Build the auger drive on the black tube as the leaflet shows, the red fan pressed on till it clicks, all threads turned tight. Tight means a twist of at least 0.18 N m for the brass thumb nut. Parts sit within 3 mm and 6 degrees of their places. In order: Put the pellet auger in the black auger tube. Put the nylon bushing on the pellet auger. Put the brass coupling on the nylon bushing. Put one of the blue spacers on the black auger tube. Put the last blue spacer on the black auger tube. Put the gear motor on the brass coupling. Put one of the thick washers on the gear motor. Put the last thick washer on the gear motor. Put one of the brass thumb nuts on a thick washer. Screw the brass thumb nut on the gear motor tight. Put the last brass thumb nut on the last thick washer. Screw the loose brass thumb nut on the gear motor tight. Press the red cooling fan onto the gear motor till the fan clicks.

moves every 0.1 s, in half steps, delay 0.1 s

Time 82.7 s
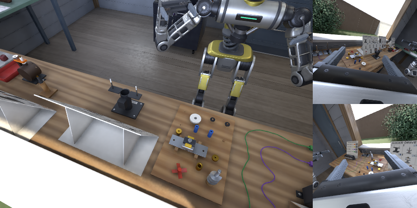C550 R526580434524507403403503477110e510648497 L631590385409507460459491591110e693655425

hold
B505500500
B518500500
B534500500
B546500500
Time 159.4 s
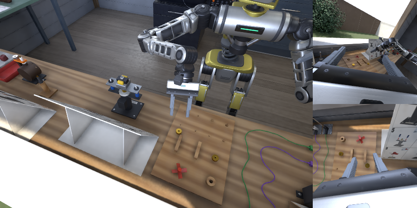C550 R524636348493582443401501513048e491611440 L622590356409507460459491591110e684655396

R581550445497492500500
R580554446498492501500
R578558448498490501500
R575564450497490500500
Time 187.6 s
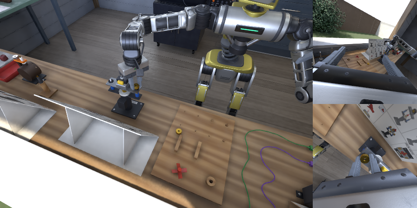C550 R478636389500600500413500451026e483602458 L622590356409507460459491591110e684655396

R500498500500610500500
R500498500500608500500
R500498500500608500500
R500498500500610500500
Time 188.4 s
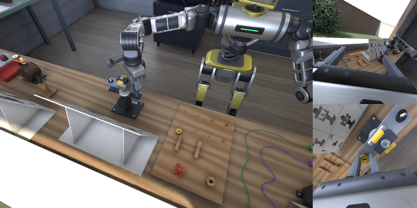C550 R478636389500600500460500591026e483604458 L622590356409507460459491591110e684655396

R500498500500608500500
R500498500500610500500
R500498500500610500500
R500498500500608500500e500498500
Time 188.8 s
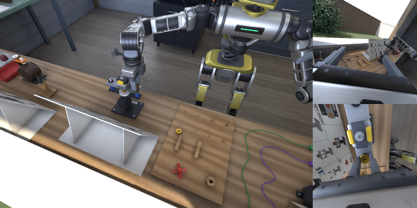C550 R478636389500600500540500592026e483604458 L622590357409507460459491591110e684655396

R500498500500604500500
R500498500500586500500
R500498500500560500500
R500498500500532500500
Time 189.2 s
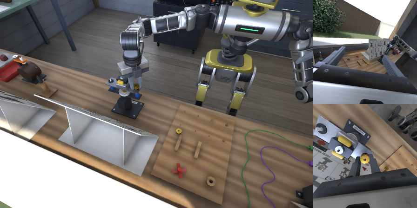C550 R478636389500600500592500539026e483605458 L622590357409507460459491591110e684655396

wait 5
R500496500
hold
hold
R500496500500500500510
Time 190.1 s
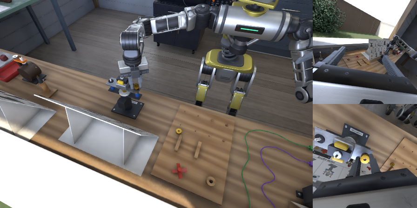C550 R478636389500600500597500526026e483605458 L622590356409507460459491591110e684655396

hold
hold
hold
R500502500500488500500
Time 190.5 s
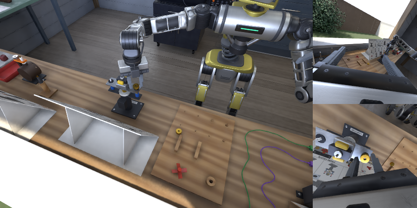C550 R478636389500600500597500526036e483604457 L622590357409507460459491591110e684655396

R500500500500466500500
R501500502500440500500
R500500500500414500500
R500500500500398500500
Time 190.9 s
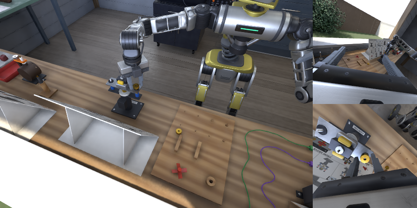C550 R478636389500600500587500549036e483604458 L622590356409507460459491591110e684655396

R502500499500392500500
R500500500500390500500
R500500500500390500500
R500500500500392500500
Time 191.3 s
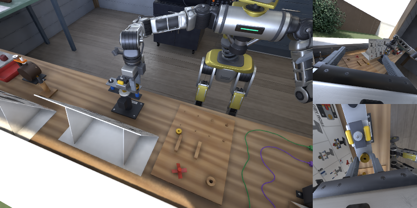C550 R478636389501600500524500597036e483604457 L622590357409507460459491591110e684655396

R500500500500392500500
R500500500498392501500
R500500500498392501500
R498500501500392500500
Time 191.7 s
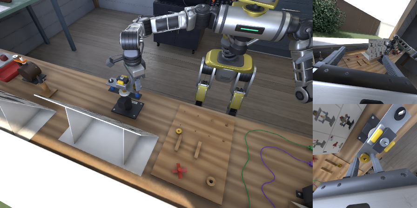C550 R478636389500600500445500584036e483604458 L622590356409507460459491591110e684655396

R500500500500390500500e498490501
R500500500500390500500
R500500500500392500500
R500500500500392500500
